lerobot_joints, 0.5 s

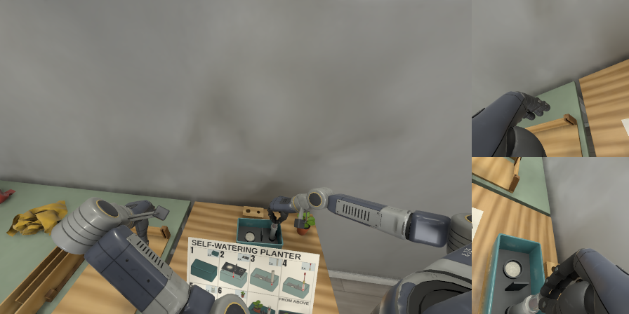R joints 70 78 -115 89 100 -31 -34, 483 -269 186, 2 1 -100, 73 68 3, 1, tips 15 38 125, 21 53 125, 4 54 125, -10 40 66, -21 39 59. L joints -61 54 68 124 -40 -98 -38, 437 171 351, 0 0 -100, -100 0 0, 96, tips 15 12 123, 21 -106 124, 4 -106 125, -13 -107 122, -28 -104 102. Torso joints 740. Base. Camera 113 -18 817, 79 -17 -59, -21 -98 0
{"right_j1.pos": 69.8, "right_j2.pos": 78.4, "right_j3.pos": -114.5, "right_j4.pos": 89.4, "right_j5.pos": 99.8, "right_j6.pos": -30.7, "right_j7.pos": -34.0, "right_grip.pos": 1, "right_thumb_x.pos": 15.4, "right_thumb_y.pos": 37.9, "right_thumb_z.pos": 124.9, "right_index_x.pos": 21.0, "right_index_y.pos": 53.1, "right_index_z.pos": 124.8, "right_middle_x.pos": 4.1, "right_middle_y.pos": 54.1, "right_middle_z.pos": 124.7, "right_ring_x.pos": -9.9, "right_ring_y.pos": 40.0, "right_ring_z.pos": 66.2, "right_little_x.pos": -21.3, "right_little_y.pos": 39.1, "right_little_z.pos": 59.5, "left_j1.pos": -60.5, "left_j2.pos": 53.6, "left_j3.pos": 67.7, "left_j4.pos": 123.9, "left_j5.pos": -39.7, "left_j6.pos": -98.1, "left_j7.pos": -37.8, "left_grip.pos": 100, "left_thumb_x.pos": 15.0, "left_thumb_y.pos": 12.0, "left_thumb_z.pos": 123.1, "left_index_x.pos": 21.1, "left_index_y.pos": -105.7, "left_index_z.pos": 124.2, "left_middle_x.pos": 4.0, "left_middle_y.pos": -106.2, "left_middle_z.pos": 125.3, "left_ring_x.pos": -12.5, "left_ring_y.pos": -106.9, "left_ring_z.pos": 121.5, "left_little_x.pos": -28.2, "left_little_y.pos": -104.4, "left_little_z.pos": 102.2, "t1.pos": 739.7, "forward.pos": 0.0, "left.pos": 0.0, "turn_left.pos": 0.0}

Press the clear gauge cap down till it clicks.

{"right_j1.pos": 69.7, "right_j2.pos": 76.4, "right_j3.pos": -115.4, "right_j4.pos": 87.1, "right_j5.pos": 99.5, "right_j6.pos": -31.4, "right_j7.pos": -35.9, "right_grip.pos": 0, "right_thumb_x.pos": 14.0, "right_thumb_y.pos": 50.1, "right_thumb_z.pos": 120.7, "right_index_x.pos": 22.0, "right_index_y.pos": 60.3, "right_index_z.pos": 127.2, "right_middle_x.pos": 3.1, "right_middle_y.pos": 59.3, "right_middle_z.pos": 128.2, "right_ring_x.pos": -9.8, "right_ring_y.pos": 40.1, "right_ring_z.pos": 66.6, "right_little_x.pos": -20.7, "right_little_y.pos": 39.2, "right_little_z.pos": 59.5, "left_j1.pos": -60.3, "left_j2.pos": 54.0, "left_j3.pos": 67.2, "left_j4.pos": 123.3, "left_j5.pos": -40.2, "left_j6.pos": -98.1, "left_j7.pos": -37.5, "left_grip.pos": 100, "left_thumb_x.pos": 15.0, "left_thumb_y.pos": 12.0, "left_thumb_z.pos": 123.1, "left_index_x.pos": 21.1, "left_index_y.pos": -105.7, "left_index_z.pos": 124.2, "left_middle_x.pos": 4.0, "left_middle_y.pos": -106.2, "left_middle_z.pos": 125.3, "left_ring_x.pos": -12.5, "left_ring_y.pos": -106.9, "left_ring_z.pos": 121.5, "left_little_x.pos": -28.2, "left_little_y.pos": -104.4, "left_little_z.pos": 102.2, "t1.pos": 737.8, "forward.pos": -0.2, "left.pos": -0.1, "turn_left.pos": 0.0}
